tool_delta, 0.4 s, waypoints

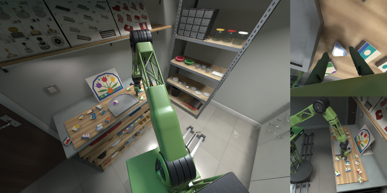R -92 824 878, 0 100 0, 12 0 99, 60. Base. Camera 1740, 0 70 71, 100 0 0

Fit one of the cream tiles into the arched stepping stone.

R500500510500500500493 B500500500
